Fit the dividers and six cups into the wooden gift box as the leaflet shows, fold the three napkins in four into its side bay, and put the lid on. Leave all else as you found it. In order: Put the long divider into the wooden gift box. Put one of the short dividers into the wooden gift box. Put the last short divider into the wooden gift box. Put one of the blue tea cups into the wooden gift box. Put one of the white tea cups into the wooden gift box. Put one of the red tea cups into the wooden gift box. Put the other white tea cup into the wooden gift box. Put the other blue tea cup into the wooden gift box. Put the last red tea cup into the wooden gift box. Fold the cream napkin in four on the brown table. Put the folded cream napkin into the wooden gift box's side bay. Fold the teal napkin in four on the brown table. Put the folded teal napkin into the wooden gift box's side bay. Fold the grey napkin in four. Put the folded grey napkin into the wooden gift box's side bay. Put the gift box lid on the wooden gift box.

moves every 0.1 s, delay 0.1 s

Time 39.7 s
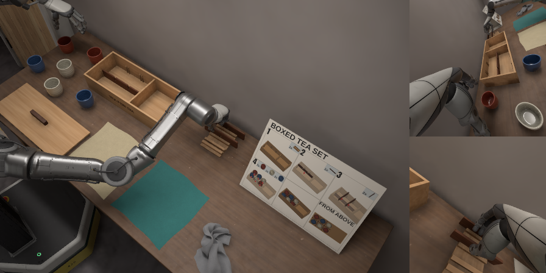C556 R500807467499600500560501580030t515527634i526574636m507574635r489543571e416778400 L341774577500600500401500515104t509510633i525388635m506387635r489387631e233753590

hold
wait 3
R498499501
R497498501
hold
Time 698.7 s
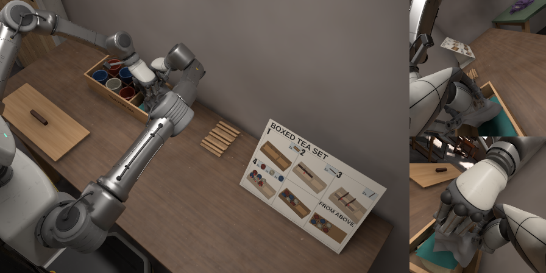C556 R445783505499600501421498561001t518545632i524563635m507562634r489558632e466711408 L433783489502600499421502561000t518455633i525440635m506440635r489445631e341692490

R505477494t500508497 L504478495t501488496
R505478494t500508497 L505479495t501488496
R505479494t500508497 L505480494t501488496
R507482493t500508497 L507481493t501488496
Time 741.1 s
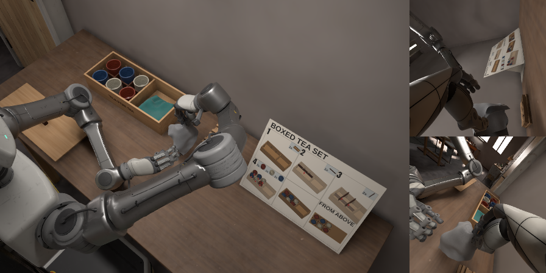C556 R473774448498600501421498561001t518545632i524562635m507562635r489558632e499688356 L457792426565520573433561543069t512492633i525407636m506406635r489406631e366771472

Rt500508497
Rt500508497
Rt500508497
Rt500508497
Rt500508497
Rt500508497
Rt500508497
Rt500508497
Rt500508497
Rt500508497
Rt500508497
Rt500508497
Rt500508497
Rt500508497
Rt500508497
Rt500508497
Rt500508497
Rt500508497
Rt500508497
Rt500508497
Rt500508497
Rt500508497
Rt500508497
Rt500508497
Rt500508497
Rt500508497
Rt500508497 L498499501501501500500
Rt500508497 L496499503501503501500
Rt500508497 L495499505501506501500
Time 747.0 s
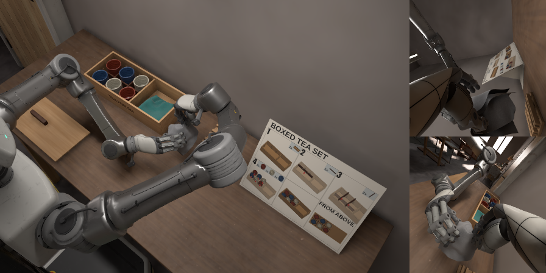C556 R473774448499600501421498561001t518545632i524562635m507562635r489558632e499688356 L463787440582519555445554564069t512492633i525407636m506406635r489406631e360746486

Rt500508497 L503495502503500501500
Rt500508497 L502493501503500501500
Rt500508497 L501492500
Rt500508497 L501491499501500500500
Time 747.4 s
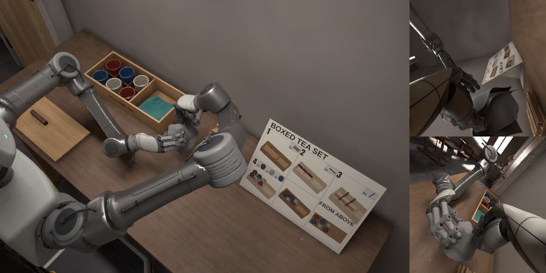C556 R473774448498600501421498561001t518545632i524562635m507562635r489558632e499688356 L465785440581518555444550566069t512492633i525407636m506406635r489406631e361743487

Rt500508497 L500491498
Rt500508497 L499490497500499500500
Rt500508497 L499490497499497500500
Rt500508497 L500490496498495499500e506499498
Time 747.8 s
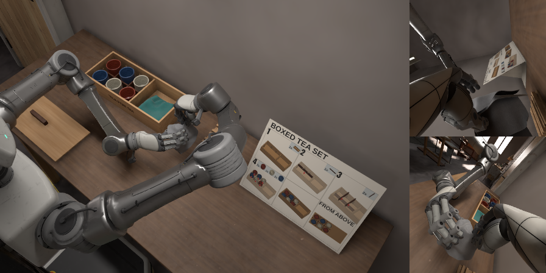C556 R473774448499600501421498561001t518545632i524562635m507562635r489558632e499688356 L465781440580519557442550564069t512492633i525407636m506406635r489406631e361742487

Rt500508497 L500491495497494499500e508502496
Rt500508497 L500491494497493499500e508506495
Rt500508497 L499491494497493499500e507510494
Rt500508497 L500491494497492499500
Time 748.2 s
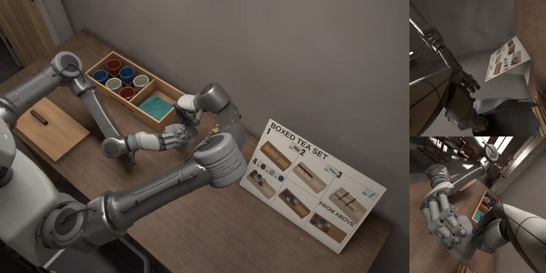C556 R473774448498600501421498561001t518545632i524562635m507562635r489558632e499688356 L466778438575521563438553557069t512492633i525407636m506406635r489406631e365744484

Rt500508497 L500492494496491499500
Rt500508497 L501493494496490499500
Rt500508497 L502493494496490499500
Rt500508497 L502494494496490498500
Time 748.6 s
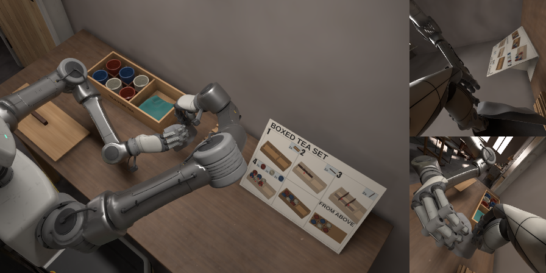C556 R473774448499600501421498561001t518545632i524562635m507562635r489558632e499688356 L466775436565525572430557543069t512492633i525406636m506406635r489406631e369751480

Rt500508497 L502494495496491498500e514511487
Rt500508497 L501494496497492498500e512507490
Rt500508497 L500495496498494499500
Rt500508497
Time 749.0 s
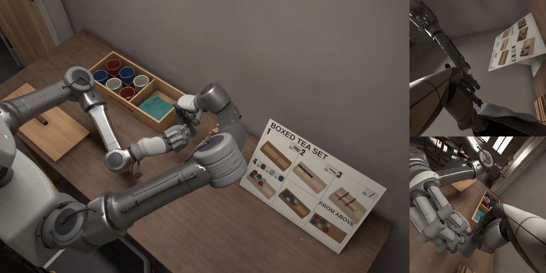C556 R473774448498600501421498561001t518545632i524562635m507562635r489558632e499688356 L467773435557527577428561533069t512492633i525406636m506406635r489406631e374755475

Rt500508497 L499498499500499499500
Rt500508497
Rt500508497
Rt500508497
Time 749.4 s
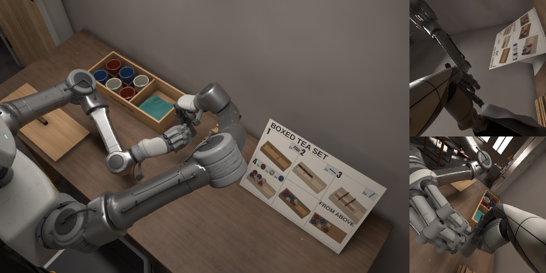C556 R473774448499600501421498561001t518545632i524562635m507562635r489558632e499688356 L467773434556527578427561531069t512492633i525406636m506406635r489406631e375755475

Rt500508497
Rt500508497
Rt500508497
Rt500508497
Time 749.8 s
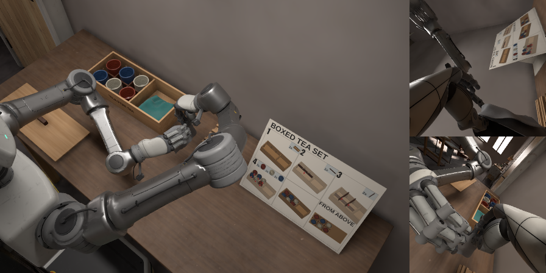C556 R473774448498600501421498561001t518545632i524562635m507562635r489558632e499688356 L467773434556527578427561531069t512492633i525406636m506406635r489406631e375755475

Rt500508497
Rt500508497
Rt500508497
Rt500508497
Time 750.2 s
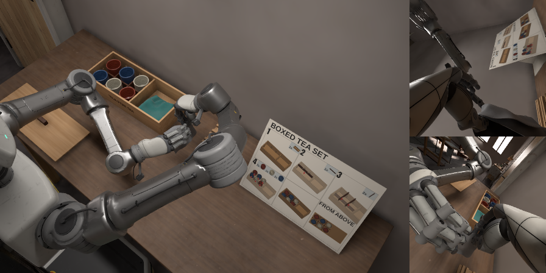C556 R473774448498600501421498561001t518545632i524562635m507562635r489558632e499688356 L467773434556527578427561531069t512492633i525406636m506406635r489406631e375755475

Rt500508497
Rt500508497
Rt500508497
Rt500508497
Rt500508497
Rt500508497
Rt500508497
Rt500508497 Lt500497501m500502500r500502500
Rt500508497 Li500499500m500501500r500504500
Rt500508497 Lt500494500i500502500m500501500r500505500
Rt500508497 L498499500499499500500t500500499i500500499m500501500r500501500
Rt500508497 L497499501497498499500t500498500i500503500m500505500r500503500
Rt500508497 L497498501496498498500t501496500i500505500r500504500
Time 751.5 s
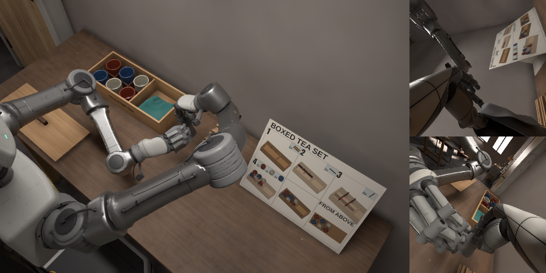C556 R473774448498600501421498561001t518545632i524562635m507562635r489558632e499688356 L467773435555528578427562529064t512489634i525408635m506409636r489410631e375756475

Rt500508497 L497498501495498498500m500505500r500505500
Rt500508497 L497499501494497497500t501496500i500505500m500505500r500505500
Rt500508497 L497499501493497497500t501496500i500505500m500505500r500505500
Rt500508497 L497498502492496497500i500505500m500505500r500505500
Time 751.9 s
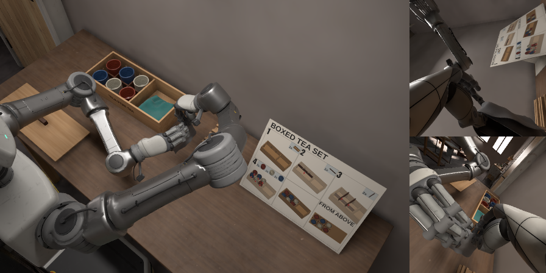C556 R473774448498600501421498561001t518545632i524562635m507562635r489558632e499688356 L466773435553534578429567520052t513483634i525414636m506416636r489417631e374759474

Rt500508497 L497497502491496496500t501496500i500505500m500505500r500505500
Rt500508497 L497498501490495495500t501496500i500505500m500505500r500504500e500509495
Rt500508497 L497498502489495495500i500505500m500505500r500504500
Rt500508497 L497498502489495495500t501497500i500505500m500505500r500504500
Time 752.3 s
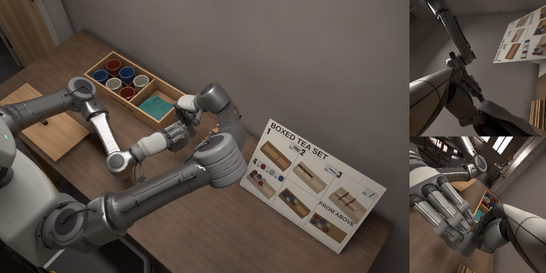C556 R473773448498600501421498561001t518545632i524562635m507562635r489558632e499688356 L466773436551541576432573506042t514479634i524420636m506421636r489422631e374764471

Rt500508497 L497498502489494495500t501497500i500505500m500505500r500505500
Rt500508497 L497498501488494495500t501496500i500505500m500504500r500504500
Rt500508497 L497499501488494495500t501495501i500505500m500505500r500504500
Rt500508497 L496499501489494495500i500505500m500504500r500504500
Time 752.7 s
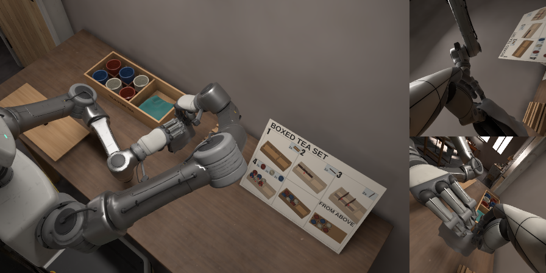C556 R473774448498600501421498561001t518545632i524562635m507562635r489558632e499688356 L465773437547552571438577485030t515474634i524427636m506428636r489428631e373770468

Rt500508497 L496499501489495495500t501496500i500506500m500505500r500505500e500510493
Rt500508497 L497500501490495495500t501494500i500505500m500504500r500504500e500509494
Rt500508497 L497500500491495496500t501494500i500505500m500505500r500504500
Rt500508497 L497500500492496497500t501495500i500504500m500504500r500504500
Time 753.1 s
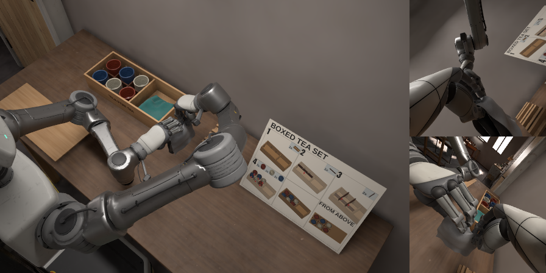C556 R473774448498600501421498561001t518545632i524562635m507562635r489558632e499688356 L464773437546559566444577470019t515469634i524433636m506433636r489433631e373775464

Rt500508497 L496501500494497497500t501494500i500505500m500504500r500505500
Rt500508497 L495502499496498498500t501495500i500504500m500504500r500504500
Rt500508497 L495503498497499499500t501495500
Rt500508497 L497502498499499499500t500495499i500504499m500502499r500504500
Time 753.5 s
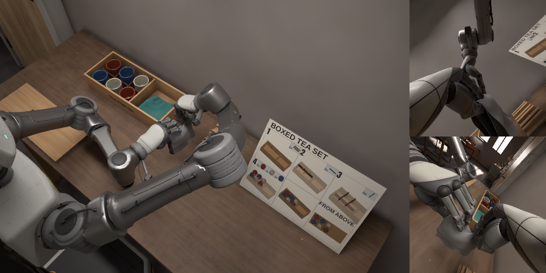C556 R473774448498600501421498561001t518545632i524562635m507562635r489558632e499688356 L463774437545564562448576461007t516462635i525439636m506438636r489438631e373778462

Rt500508497 Lt501490497i499507498m500504499r500507500
Rt500508497 Lt501489496i499508497m500504498r500507500
Rt500508497 Lt501491497m500504499
Rt500508497 Lt501489496i499506498m500504498
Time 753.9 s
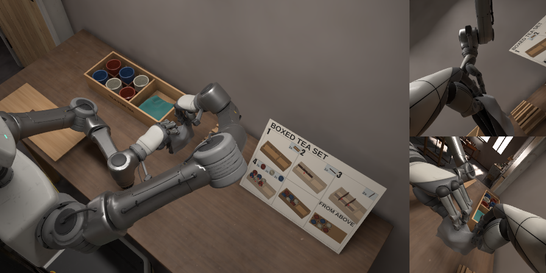C556 R473774448498600501421498561001t518545632i524562635m507562635r489558632e499688356 L462775436545563563449576460000t517458633i524443635m506441635r489445631e373779462

Rt500508497 Lt501489496
Rt500508497 Lt501489496i499507498
Rt500508497 Lt501489496
Rt500508497 L498499500t501488496r500501500
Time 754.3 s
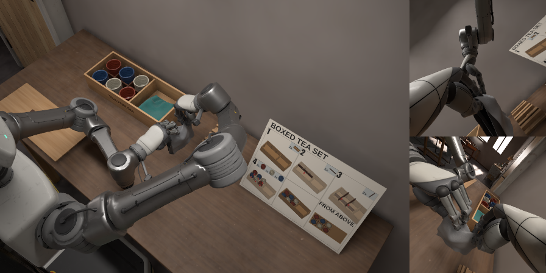C556 R473774448498600501421498561001t518545632i524562635m507562635r489558632e499688356 L462775436545563563449576460000t517458633i524443635m506441635r489446631e373779462

Rt500508497 Lt501488496
Rt500508497 Lt501488496m500504498
Rt500508497 Lt501488496
Rt500508497 Lt501488496
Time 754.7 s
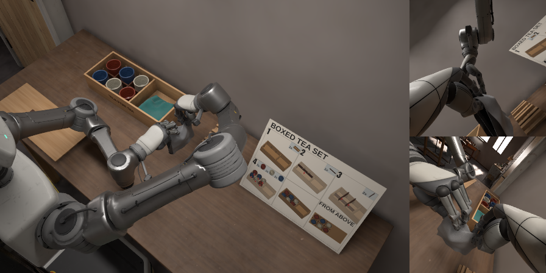C556 R473774448498600501421498561001t518545632i524562635m507562635r489558632e499688356 L462775436545563563449576460000t517457634i525443635m507441635r489447631e373779462

Rt500508497 Lt501488496m500505499
Rt500508497 Lt501488496
Rt500508497 Lt501488496i499507497
Rt500508497 Lt501487496i499508497m499505498r500501500
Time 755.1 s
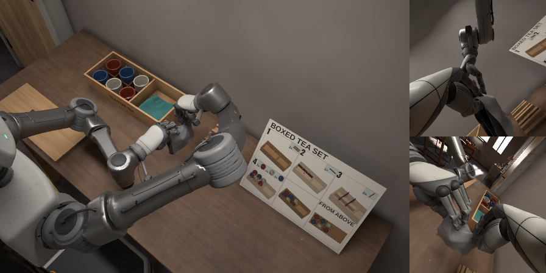C556 R473774448498600501421498561001t518545632i524562635m507562635r489558632e499688356 L462775436545563563449576460000t517457634i525443635m506441636r489447631e373779462

Rt500508497 Lt501487495
Rt500508497 Lt501487495
Rt500508497 Lt501487495
Rt500508497 Lt501487495
Rt500508497 Lt501487495
Rt500508497 Lt501487495
Rt500508497 Lt501487495
Rt500508497 Lt501487495
Rt500508497 Lt501487495
Rt500508497 Lt501487496
Rt500508497 Lt501487496
R499499501t500508497 L499499501t501487496
R499500503t500508497 L499500503t501487495
R499501505t500508497 L500501505t501487495
R500501508t500508497 L500501508499500500500t501487495
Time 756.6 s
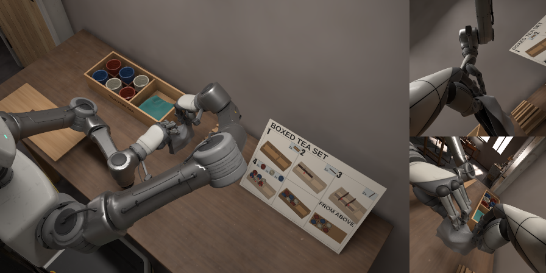C556 R473774449498600501421498561001t518545632i524562635m507562635r489558632e499689358 L462775437545563563449576460000t517458634i525443635m506441636r489448631e372779462

R501502511t500508497 L500502511t501487495
R501502512t500508497 L501502512499500501500t501487495e494496508
R500502512t500508497 L501503512t501487495e495495508
R501502512t500508497 L501502512t501487495
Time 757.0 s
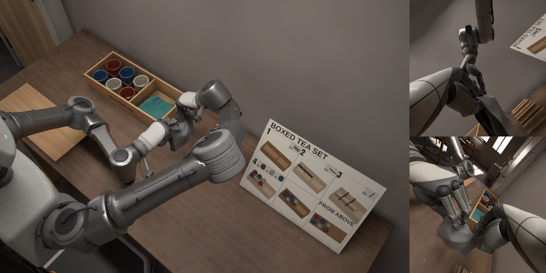C556 R474775454498600501421498561001t518545632i524562635m507562635r489558632e498691362 L464777443545565562448575459000t517458634i525443635m506441636r489448631e370778465

R501503512t500508497 L501503512t501487495
R501503512t500508497 L501503512499499500500t501487495
R501502513t500508497 L501502512t501487495
R501502513t500508497 L501502512t501487495
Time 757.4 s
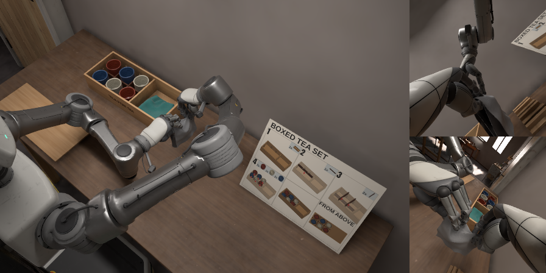C556 R475777460498600501421498561001t518545632i524562635m507562635r489558632e497693367 L465778448544566561448574458000t517458634i525444635m506441636r489448631e367777467

R501502512t500508497 L501502513500500501500t501487495
R501503512t500508497 L501502512499500501500t501487496
R501503512t500508497 L501502512t501487496e495495506
R501502512t500508497 L501503512t501487495e495495507
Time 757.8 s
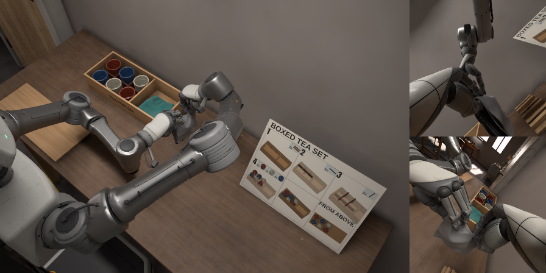C556 R477778465498600501421498561001t518545632i524562635m507562635r489558632e495696372 L466780453543567561447573457000t517458634i525444635m506441636r489448631e365776469

R501502512t500508497 L501503512500500500500t501487495
R501503512t500508497 L501503512499500501500t501487495
R501502512t500508497 L501502512t501487495
R501502512t500508497 L501502512t501487495
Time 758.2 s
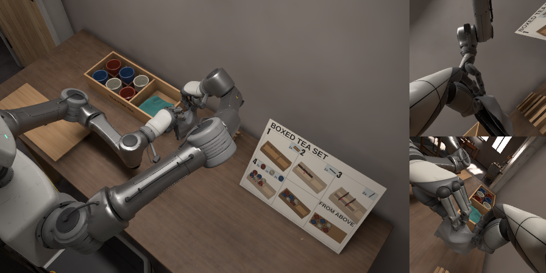C556 R478780470498600501421498561001t518545632i524562635m507562634r489558632e493700377 L467781459542567561446572457000t517458634i525443635m506441636r489448631e363775471

R501502512t500508497 L501502512500499500500t501487495
R501503512t500508497 L501503512499499500500t501487495
R500503511t500508497 L500503511t501487495
R499504511t500508497 L499504510t501487495e495496505
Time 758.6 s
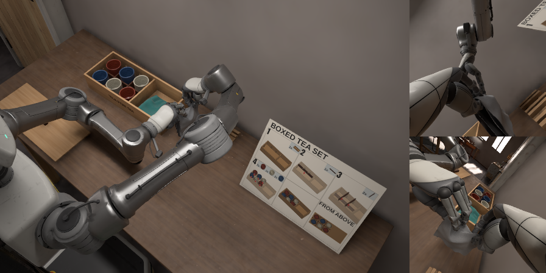C556 R479782476498600501421498561001t518545632i524562635m507562635r489558632e491704382 L468783465541568560447572455000t517458634i525444635m506441636r489448631e361775473

R498504510t500508497 L498504510499500501500t501487496
R496505508t500508497 L497505509498500502500t501487496
R495506507t500508497 L495506508498499502500t501487495
R493507506t500508497 L493506507498499502500t501487495
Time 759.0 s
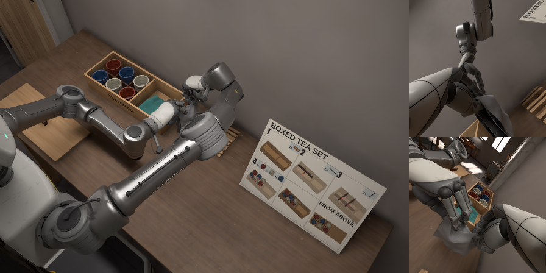C556 R478784480498600501421498561001t518545632i524562635m507562634r489558632e489707386 L467786468540570559445570454000t517457634i525443635m506441636r489448631e359774474

R492507506t500508497 L492507506498500502500t501487495
R492507505t500508497 L492508506498500502500t501487495
R491507505t500508497 L492507506497499502500t501487495
R491506506t500508497 L492506506497499502500t501487495
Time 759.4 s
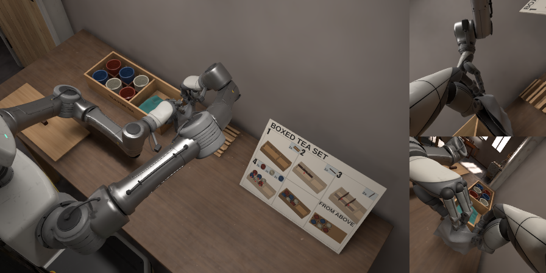C556 R475788483498600501421498561001t518545632i524562635m507562634r489558632e487710389 L464789471537573557444567451000t517458634i525443635m506441636r489448631e355776475

R491505506t500508497 L491505506498500502500t501487495
R490505506t500508497 L490505506498500502500t501487495e491497506
R489504506t500508497 L490504507t501487495
R489502506t500508497 L490502507499499501500t501487495
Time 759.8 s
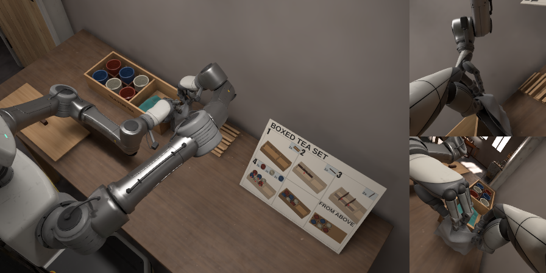C556 R471791486499600501421498561001t518545632i524562635m507562634r489558632e485712392 L461792474535576555442563449000t517458634i525443635m506441636r489448631e351775477

R489501506t500508497 L489501507498500502500t501487495
R489500507t500508497 L489500507498500502500t501487495
R489500507t500508497 L489500508t501487496
R488500507t500508497 L489500507498500501500t501487496
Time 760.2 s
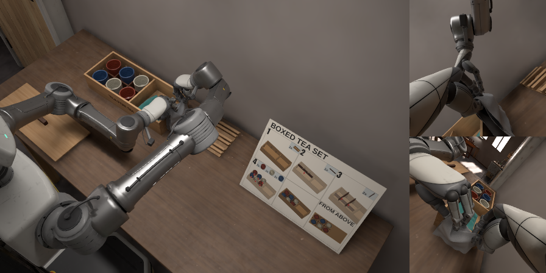C556 R467791490499600501421498561001t518545632i524562635m507562634r489558632e482713395 L456793478533578553441561447000t517458634i525443635m506441636r489448631e346775479

R489500507t500508497 L489500508498499502500t501487495
R489500507t500508497 L489500508t501487495e491495505
R489501506t500508497 L489500507499500501500t501487495
R489501506t500508497 L489501507498500501500t501487495
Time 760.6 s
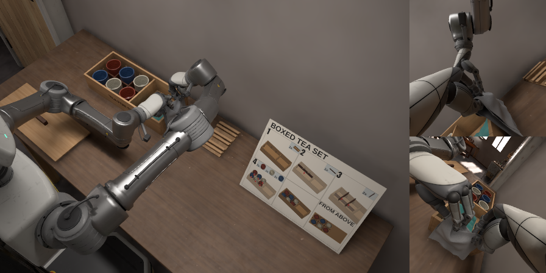C556 R462792493498600501421498561001t518545632i524562635m507562634r489558632e479714399 L452793482531580552440559445000t517457634i525443635m506441636r489448631e341773481

R489501507t500508497 L490501507498500502500t501487495
R489501507t500508497 L490501507498500502500t501487495
R489502506t500508497 L490502507498499502500t501487495
R489502506t500508497 L490503507498499502500t501487495
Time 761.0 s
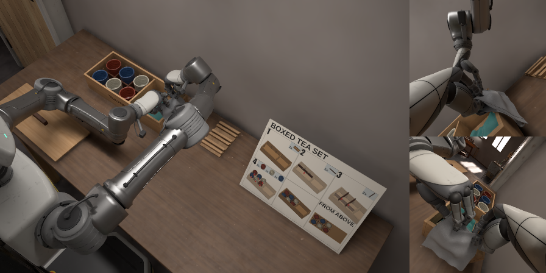C556 R458793497499600501421498561001t518545632i524562635m507562634r489558632e475716402 L447795485529582549439555443000t517457634i525443635m506441636r489448631e336773483

R491503506t500508497 L490503507498500502500t501487495e491495504
R490504506t500508497 L490504507498500502500t501487495e491495504
R490504506t500508497 L490505507498499502500t501487495e491497503
R490504505t500508497 L491504506498499502500t501487496
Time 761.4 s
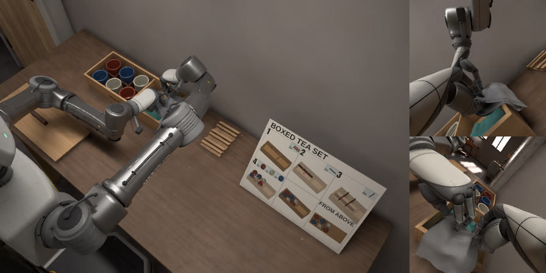C556 R453795500499600501421498561001t518545632i524563635m507562634r489558632e472719405 L443797489526585546438551441000t517457634i525443635m506441636r489448631e332771484

R490504505t500508497 L491504506498500502500t501487496
R490504505t500508497 L491505506498500502500t501487495
R492503504t500508497 L492504505498500502500t501487495m500506497
R496501501t500508497 Lt501487495
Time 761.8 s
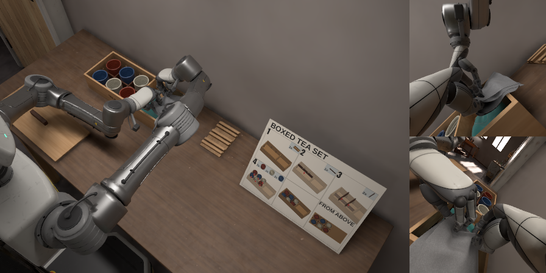C556 R449797503499600501421498561001t518545632i524563635m507562634r489558632e468722408 L439799492523587544437548439000t517457634i525443635m506441636r489448631e328771485

Rt500508497 Lt501487495
Rt500508497 Lt501487496
Rt500508497 Lt501487496
Rt500508497 Lt501487496
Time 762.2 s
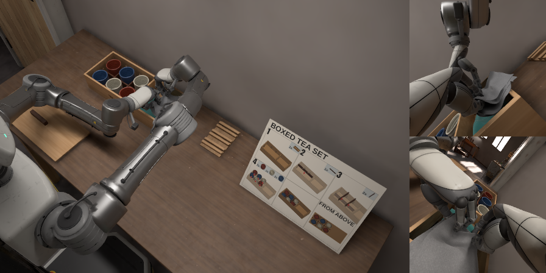C556 R449798503499600501421498561001t518545632i524563635m507562634r489558632e468722408 L439799492523587543436547439000t517457634i525443635m507441636r489448631e327770485

Rt500508497 Lt501487495
R501499498t500508497 L501499498t501487495
R502499497t500508497 Lt501487495
R501499497t500508497 Lt501487496
Rt500508497 Lt501487496
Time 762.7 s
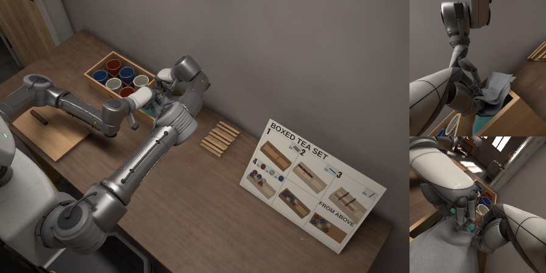C556 R449798503499600501421498561001t518545632i524563635m507562634r489558632e469722407 L439799492523587543436547439000t517457634i525443635m507441636r489448631e328771485

Rt500508497 L500499499t501487495
Rt500508497 Lt501487495r500501500
Rt500508497 Lt501487495
Rt500508497 Lt501487495
Rt500508497 Lt501487495
Rt500508497 Lt501487496
Rt500508497 Lt501487496
Rt500508497 Lt501487496
R498499499t500508497 L498500500t501487495
R497500500t500508497 L497500501499499500500t501487495
R495501502t500508497 L495501502499499501500t501487495
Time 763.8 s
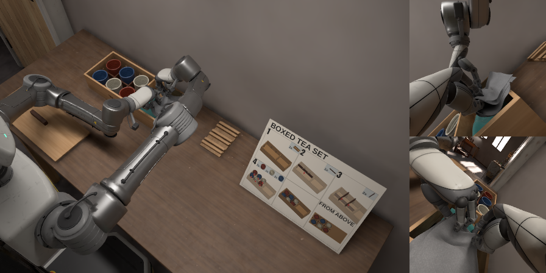C556 R449798504499600501421498561001t518545632i524563635m507562634r489558632e468722408 L438800492523587543436547439000t517457634i525443635m507441636r489449631e327771485

R494501503t500508497 L494502503499500501500t501487495
R493502503t500508497 L494502504499500501500t501487495
R492502503t500508497 L493502505498500502500t501487495
R493501503t500508497 L493502505498500502500t501487495e494494503
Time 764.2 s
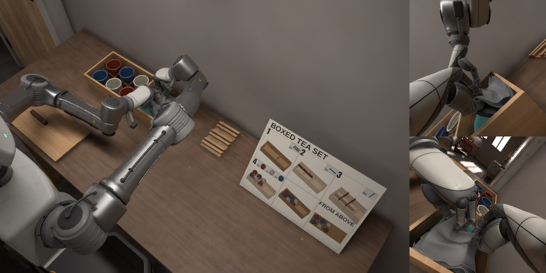C556 R446799506499600501421498561001t518545632i524563635m507562634r489558632e465725410 L436801494521588542436545438000t517457634i525443635m507441636r489449631e324770486

R493501503t500508497 L493502504t501487496e495494503
R492501504t500508497 L493502504499500501500t501487496e495496502
R492501504t500508497 L492501505498499502500t501487496
R493501503t500508497 L493501505t501487495
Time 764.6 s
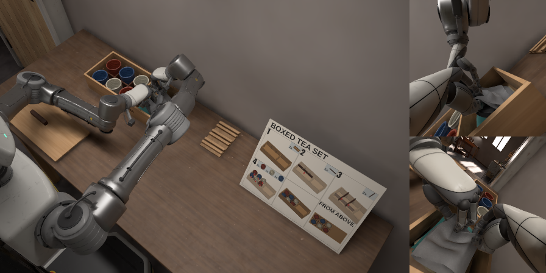C556 R443800509499600501421498561001t518545632i524563635m507562634r489558632e461727412 L432802497519590539435541436000t517457634i526443635m507440636r489449631e321768487

R493501503t500508497 L493501504499500501500t501487495
R492500503t500508497 L493501504499500501500t501487495
R492500503t500508497 L493501504499500501500t501487495
R493500503t500508497 L493500504499500502500t501487495
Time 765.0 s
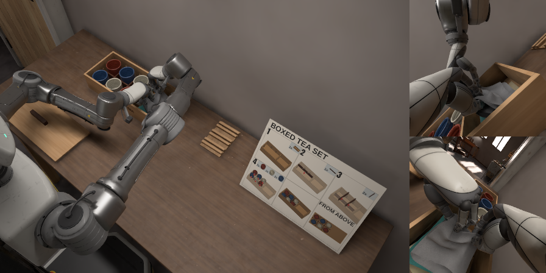C556 R440801511498600501421498561001t518545632i524563635m507562634r489558632e457731414 L430803500517591538435540435000t517457634i526443635m507441636r489449631e318767487

R494500502t500508497 L494500503t501487496
R496499500t500508497 L496500502499500501500t501487496
R496499499t500508497 L497500501t501487495
Rt500508497 Lt501487495
